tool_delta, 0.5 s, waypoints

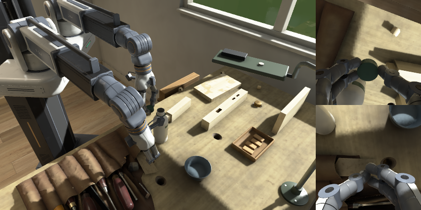R -26 598 464, 21 97 10, 57 -4 -82, 0, tips 0 -5 145, 12 4 146, -12 5 145. L -35 574 680, 11 99 -13, 55 5 83, 26, tips 0 22 145, 12 -19 147, -12 -21 147. Camera 680, 0 64 77, 100 0 0

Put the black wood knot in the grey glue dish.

R477479503505500488538t500477501i500523501m500522501 L504512454508479474486t500493498i500505499m500506499
